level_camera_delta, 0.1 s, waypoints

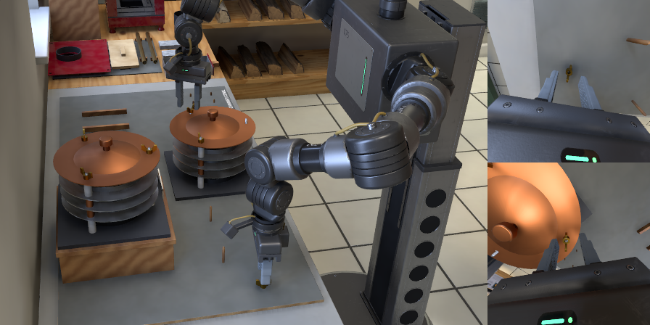R -122 832 1629, 0 100 -2, -96 0 29, 38. L 77 966 1103, 0 100 0, -11 0 99, 38. Base. Camera 1019, 2 53 85, 100 -3 0

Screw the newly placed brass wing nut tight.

R500500502502500500500 L499499502 B500500500
